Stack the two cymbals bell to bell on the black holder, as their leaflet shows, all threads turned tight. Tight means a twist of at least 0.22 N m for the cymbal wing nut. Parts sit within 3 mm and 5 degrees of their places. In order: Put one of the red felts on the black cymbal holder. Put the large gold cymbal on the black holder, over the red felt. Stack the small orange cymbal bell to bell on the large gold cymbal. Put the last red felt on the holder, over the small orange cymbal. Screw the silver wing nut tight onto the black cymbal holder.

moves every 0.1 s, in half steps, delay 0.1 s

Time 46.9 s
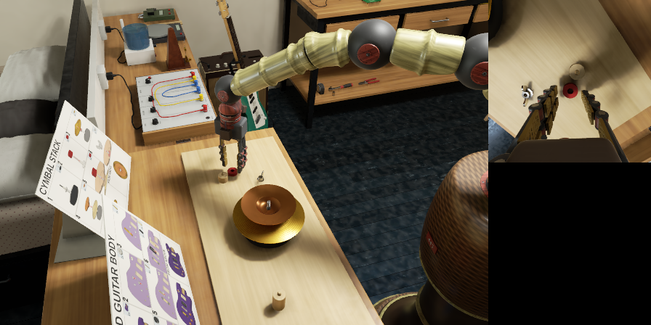C541 R488716497500600500408500539047e574598461

R501496497
hold
hold
hold
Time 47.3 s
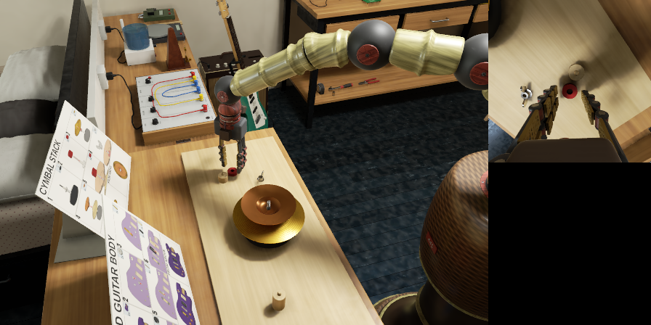C541 R488717497500600500408500539047e574598461

R502514496
R502528496
R502526496
hold
R503496498
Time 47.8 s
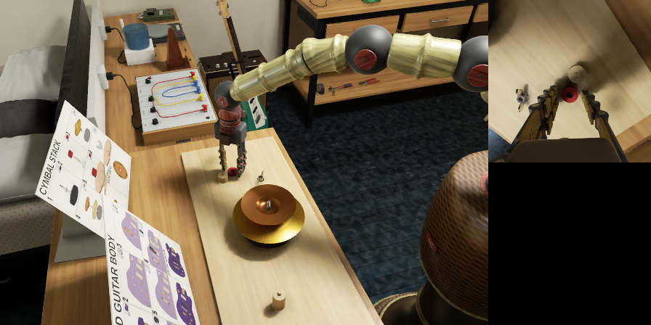C541 R488721496500600500408500539047e573601461

R505494497
hold
hold
hold
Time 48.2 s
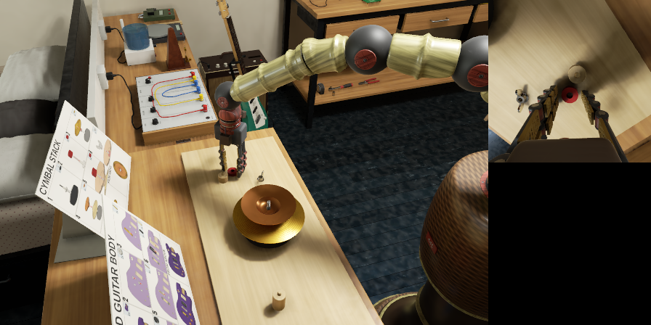C541 R488721496500600500408500539047e573601461

hold
hold
R503494498501500502481
hold
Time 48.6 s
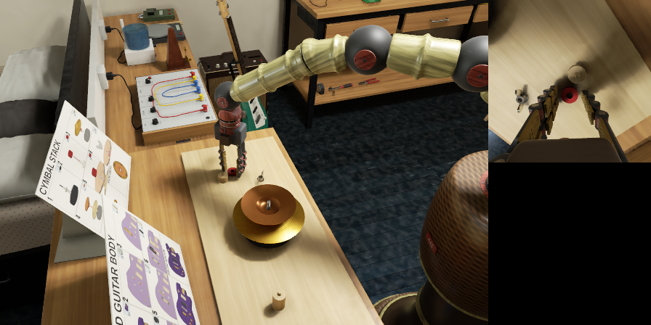C541 R488721496500600500408500539047e573601461

R502496496500500500500
hold
hold
hold
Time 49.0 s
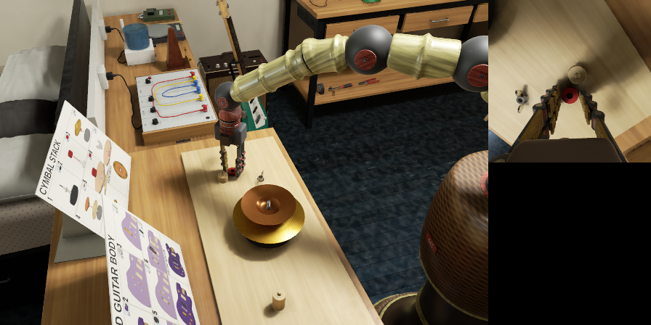C541 R488721496500600500408500539034e573601461

hold
hold
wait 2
R507466496
R512436488
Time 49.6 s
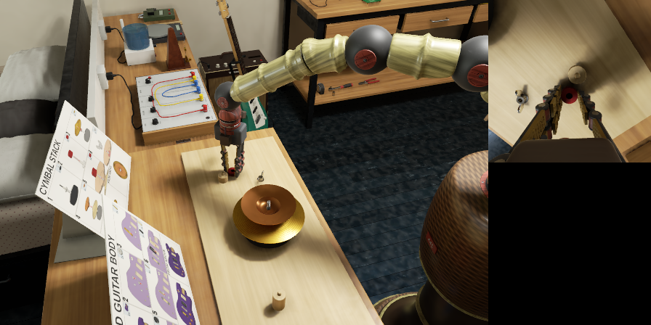C541 R488721496500600500408500539032e573601461

R525410464501498502500
R543408436500494500500
R552412412500492500500
R554422400499490498500
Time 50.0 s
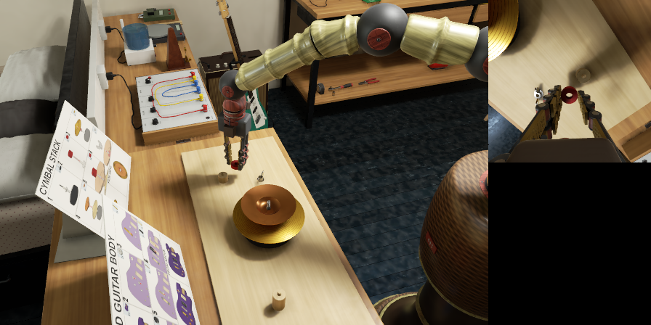C541 R492707490499600501407499538032e579585456

R552440392498488497500
R549450388498486497500
R550460381498484497500
R548464378499484498500
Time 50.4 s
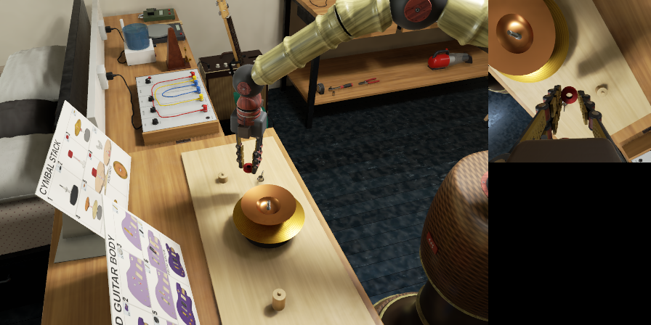C541 R503695469499600500405499530032e588567444

R547470376499484498500
R543478381499484498500
R534494402499486498500
R524506432499488498500
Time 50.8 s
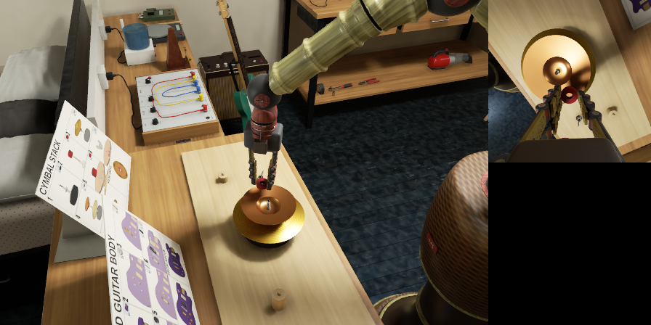C541 R512689445499600501402499520032e595556432

R512508465
hold
R503498501
hold
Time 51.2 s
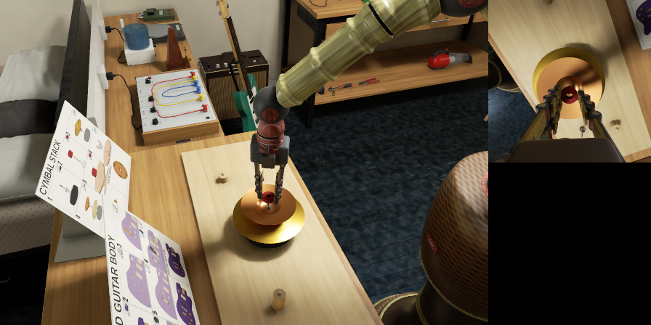C541 R515690436500600501401500514032e596555428

hold
hold
R502506499
R500520500
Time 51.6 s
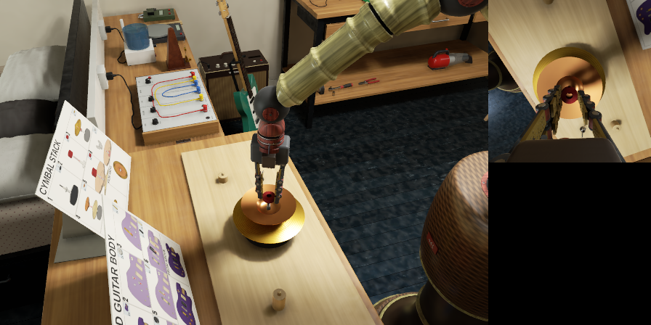C541 R515690436500600500401500514032e596555428

R502534499
R502538499
R503524501
hold
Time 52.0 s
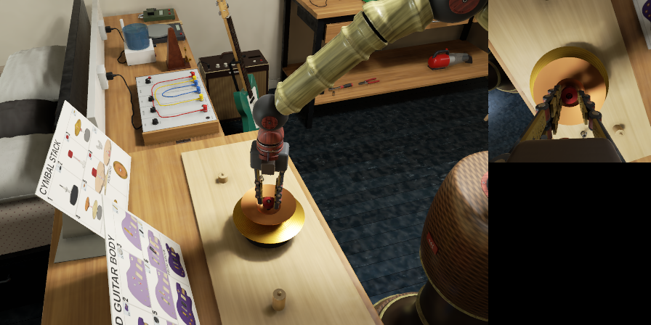C541 R515697436500600500401500514032e594558428

R503496501498500501500
hold
hold
hold
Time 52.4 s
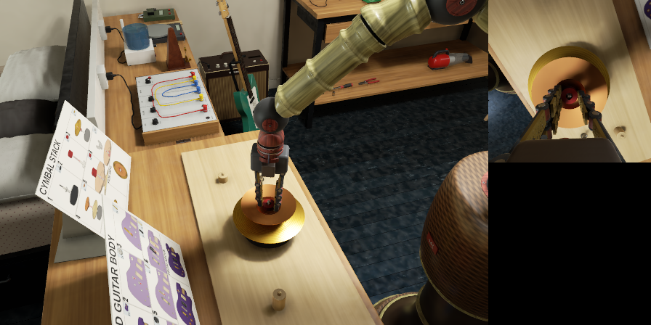C541 R515698436500600500401500514032e593559428

hold
hold
R502496503
hold
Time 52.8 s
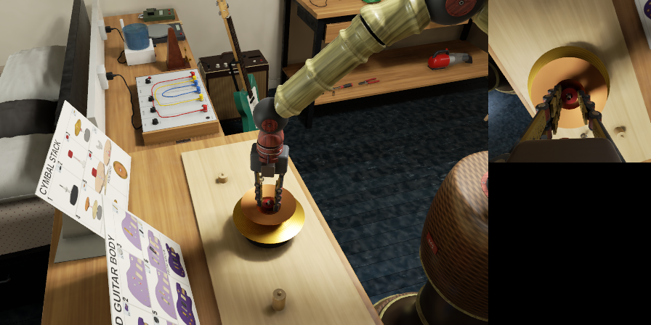C541 R515698436500600500401500514032e593559428

hold
hold
R502498499500500500511
hold
hold
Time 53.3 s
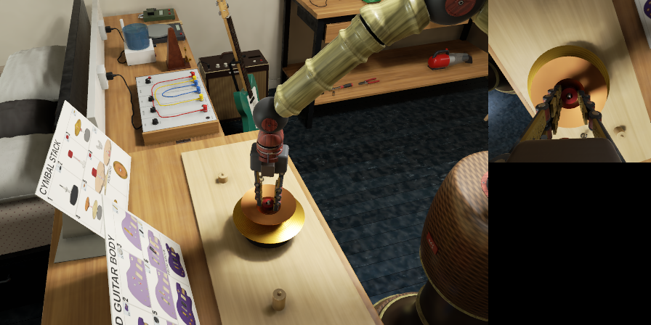C541 R515698436500600500401500514032e593559428

R503496501
hold
hold
hold
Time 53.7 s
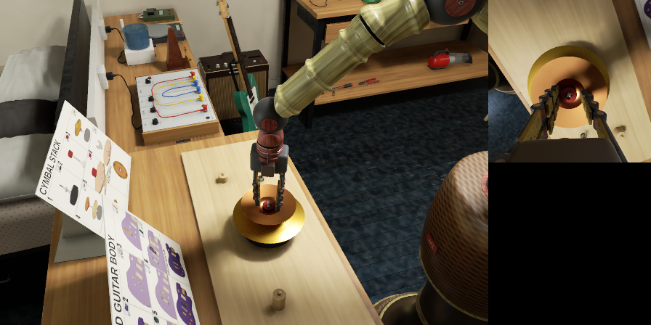C541 R515698436500600500401500514043e593559428

hold
R501470506500500500493
R501448521500504500500
R498448562501512502500
R499474603500520500500
R495502627500524500500
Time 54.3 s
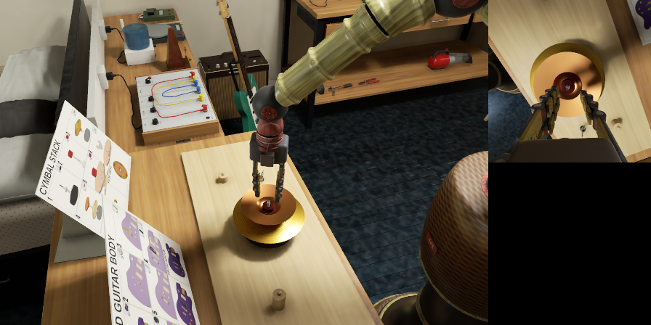C541 R514691441500600500402500518039e596556430

R492522631500524500500
R494542622502524499500
R498556616503522501500
R498570604503518501500
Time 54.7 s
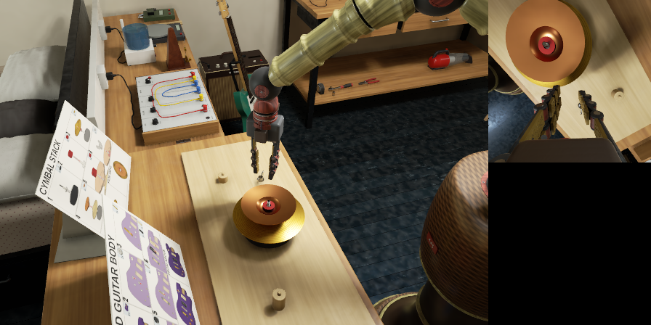C541 R513695467500600499406500534036e593562443

R497576593503516501500
R498570567501512502500
R500556539501508502500
R502530515
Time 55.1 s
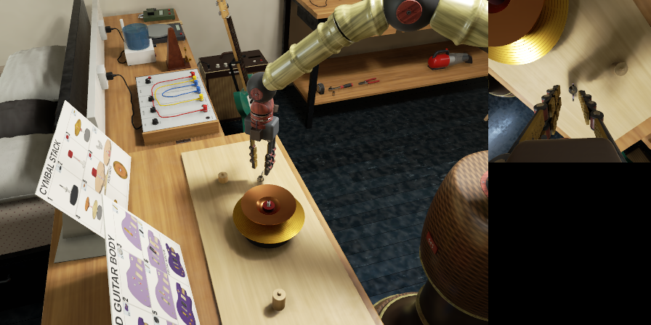C541 R512710486501600499410501545036e587574455

hold
hold
R501496497
hold
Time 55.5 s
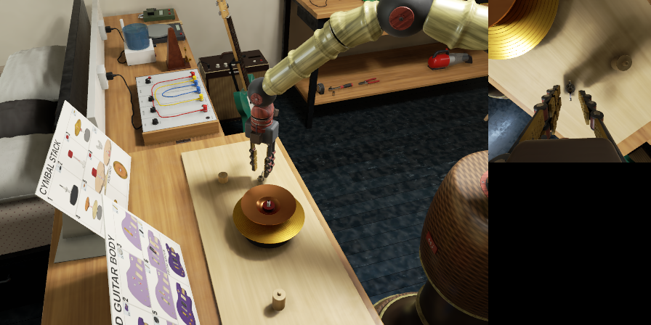C541 R512714488500600500411500546036e586577456

R499506498
R500520496
R500534496
R501538497
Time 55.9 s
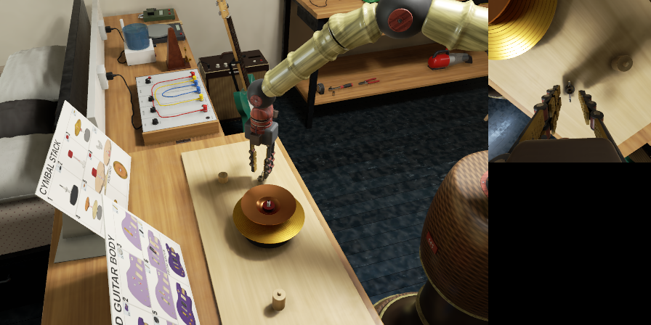C541 R511716488500600500411500546036e585579456

R502530499
hold
hold
R503494498
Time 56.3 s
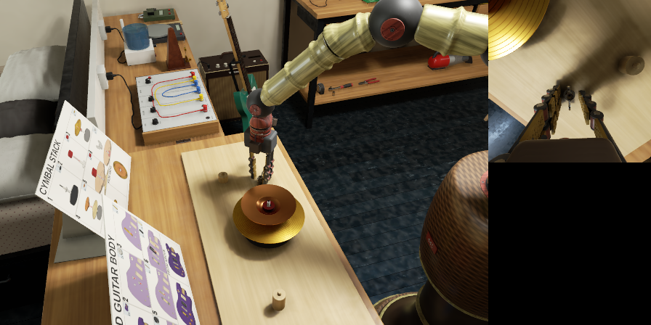C541 R511723488500600500411500546036e583583457

hold
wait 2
R501496497
hold
hold
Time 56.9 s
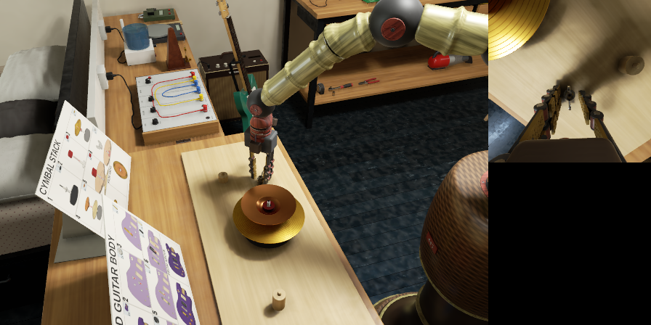C541 R511722488500600500411500546036e583583457

hold
R503496498501500502464
hold
hold
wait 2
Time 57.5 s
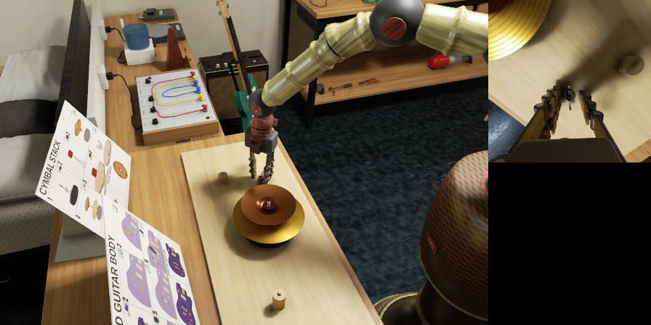C541 R511722487499600500411499546035e583582457

hold
hold
hold
hold
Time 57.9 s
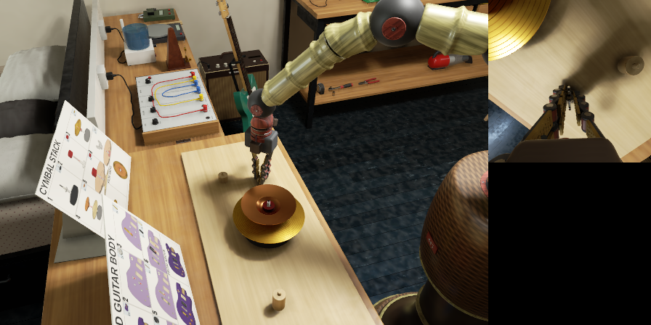C541 R511722487499600500411499546014e583582457

hold
hold
hold
R500466493
R501436483500498500500
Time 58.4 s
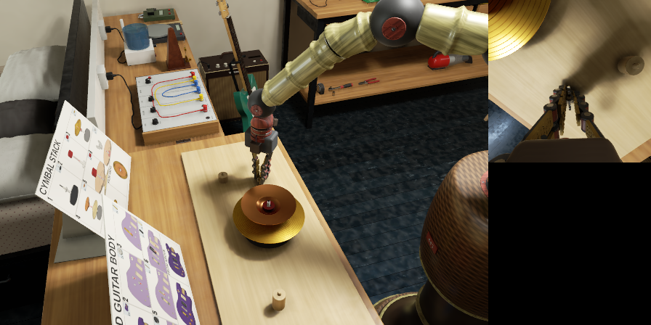C541 R511722487499600500411499546013e583582457

R502406457502494499500
R508402428501490497500
R507402403499486498500
R508408393499484498500
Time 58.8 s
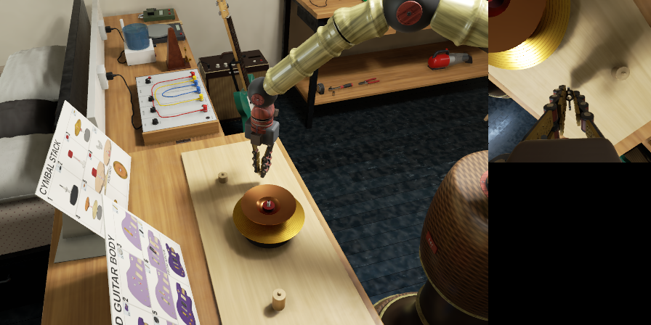C541 R511707480499600501410499543013e588571451

R508420385499480498500
R508432381499480498500
R508456374499478498500
R509476375499478498500
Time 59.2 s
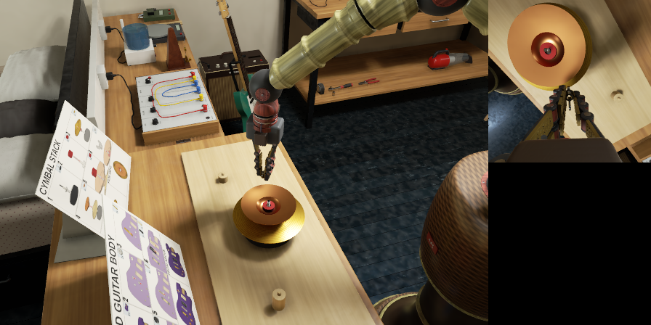C541 R513691458500600501405499531013e594558438

R510502396497482499500
R506516429497488499500
R504518465497494499500
hold
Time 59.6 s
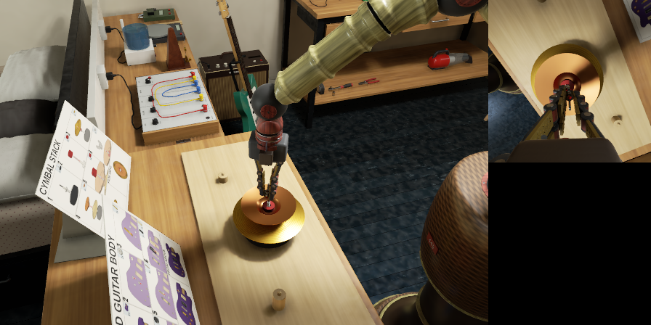C541 R514690437500600501402500519013e596556428

hold
hold
hold
hold
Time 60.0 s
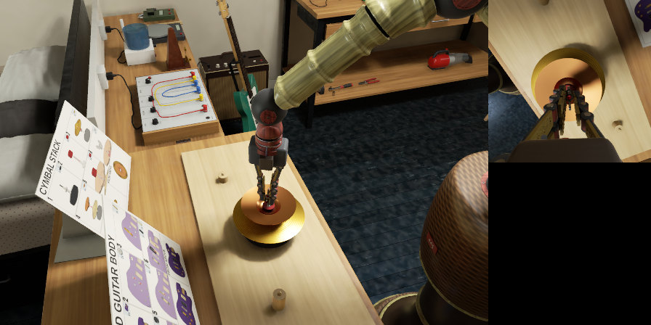C541 R514692436500600500402500518013e595556428

hold
R504500502
R507504503
R507508503
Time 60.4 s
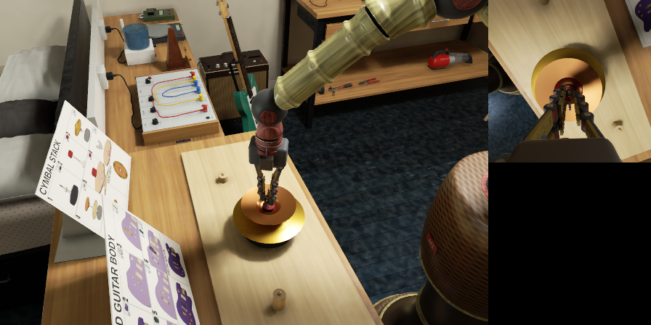C541 R514692436500600500402500518013e595556428

R505508501
R503508501
R503508501
R502508499
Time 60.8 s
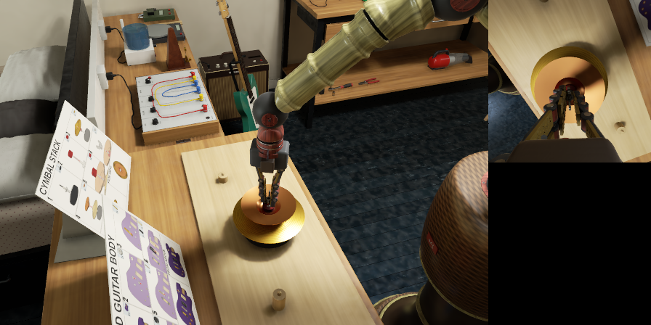C541 R515695436501600500402501518013e594557428

R502508499
R503508501
R503508501
hold
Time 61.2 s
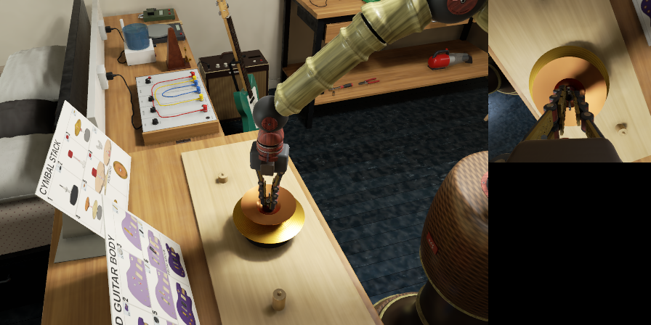C541 R515697436500600500402500518013e594558428

R502496499
hold
hold
hold
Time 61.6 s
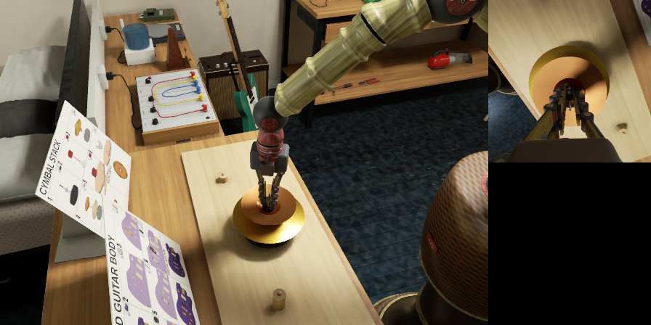C541 R515697436500600500402500518013e593558428

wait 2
R502498499499546503500
R502498499499592503500
R503498501498618501500
R503498501500622500500
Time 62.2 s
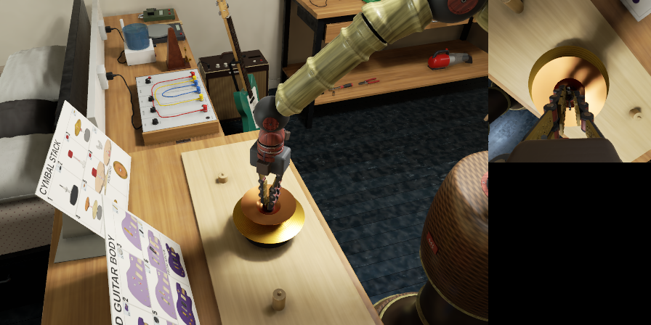C541 R515697436500600500416500555013e594558428

R503498501500622500500
R503498501500620500500
R503498501498620501500
R504498500498620501500
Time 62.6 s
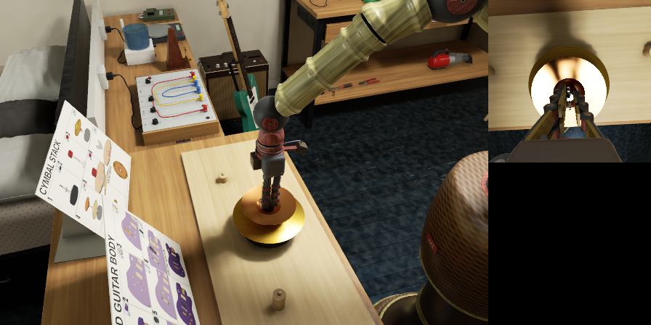C541 R515697436500600500485500599013e594558428

R504498500498620501500
R504498500500614500500
R503498498500574500500
R503498498500530500500
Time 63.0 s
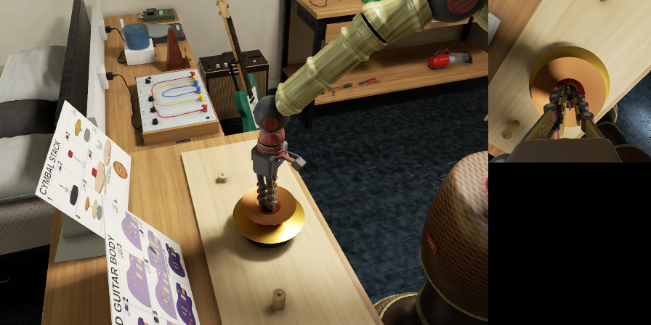C541 R515697437500600500561500580013e594558428

hold
hold
R502498499500500500531
hold
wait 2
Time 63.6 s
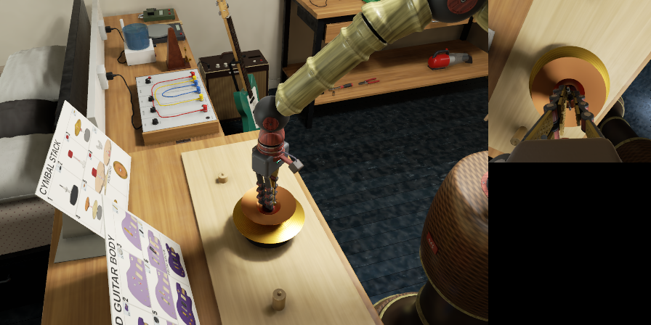C541 R515697437500600500565500576013e594558428

hold
hold
hold
R503496501
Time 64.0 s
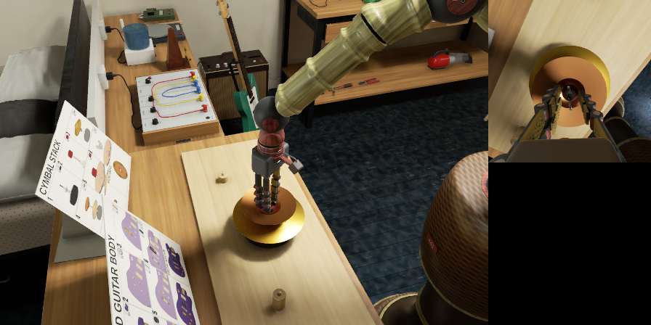C541 R515697436500600500565500576040e594558428

R504494500
R506484491
R505476478
R502478457
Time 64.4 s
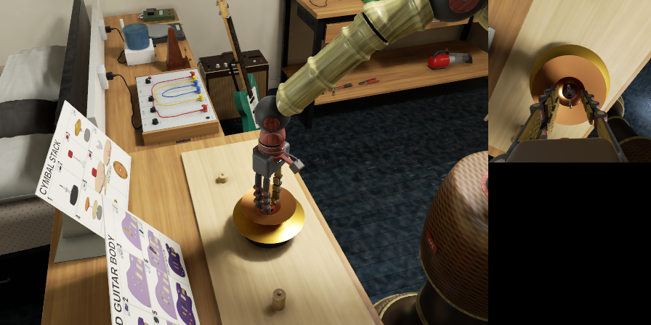C541 R516696435500600500565500576044e594558428

R494490443
R472498449
R448496473
R442478512
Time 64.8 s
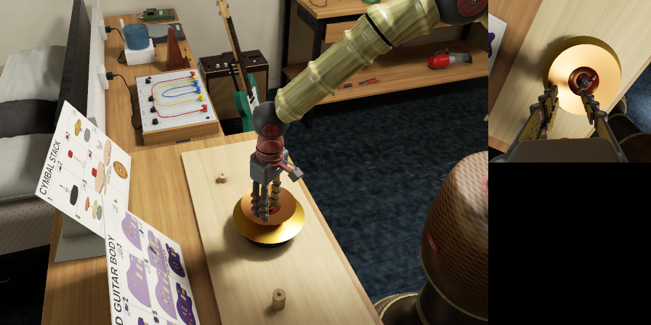C541 R513694426500600501565500576045e594557423

R457466545
R494466564
R535486558
R560512527
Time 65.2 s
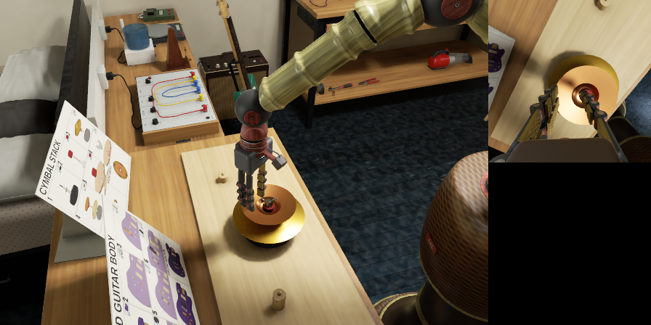C541 R506690434500600500565500576044e591559426

R561528489
R539526453
R507510438
R471500448
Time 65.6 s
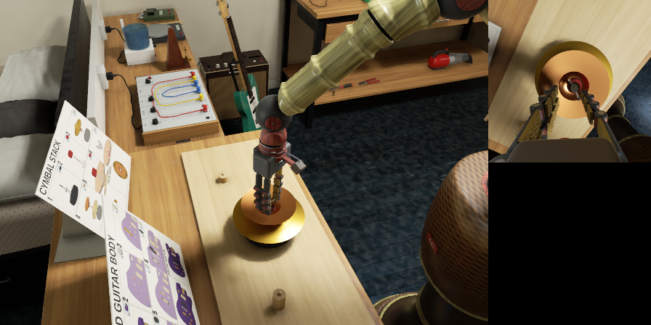C541 R516694431499600500565500576045e595556426

R448494473
R443478511
R459464544
R494466564
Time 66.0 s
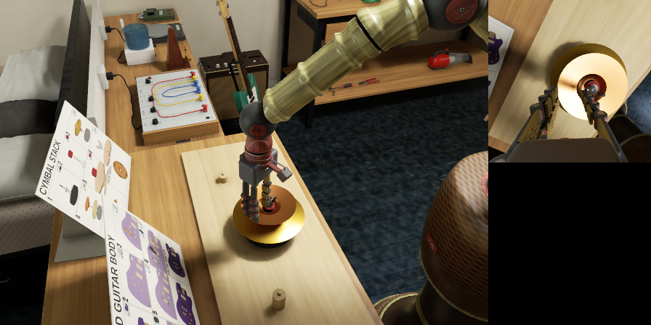C541 R506693427500600501565499576044e590560423

R532486558
R559514525
R559528490
R540526455
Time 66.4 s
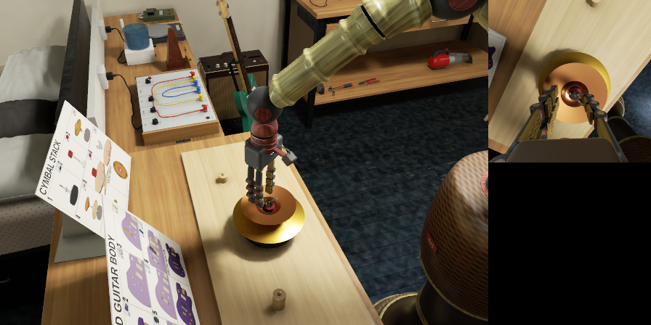C541 R513692436499600500565501576044e594557428

R508510439
R472500447
R447494471
R442478512
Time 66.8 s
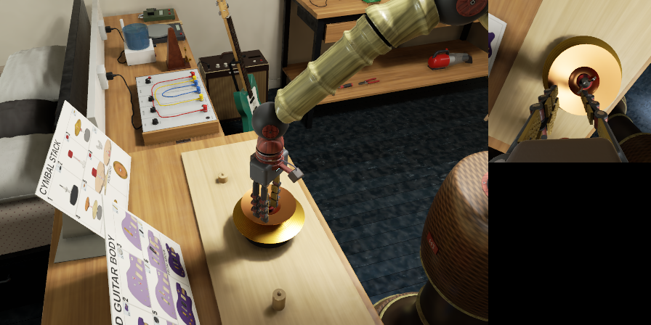C541 R512695426500600501565500576045e594557423

R458464546
R496466563
R532486558
R559514525
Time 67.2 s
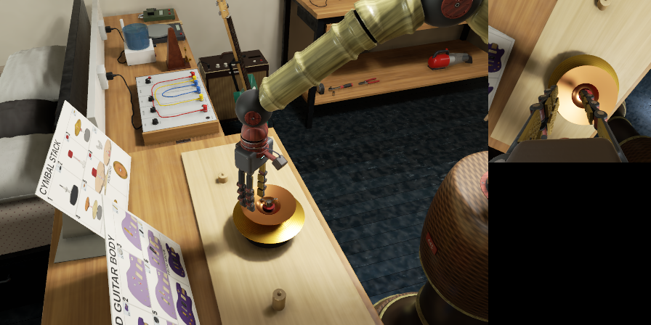C541 R507690434500600500565500576044e591559426

R559528490
R540526455
R508510439
R472500447
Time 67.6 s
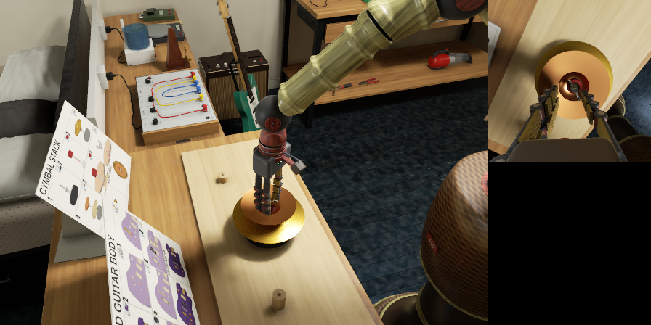C541 R516694431499600500565500576045e595556426

R447494471
R443478511
R458464546
R494466564
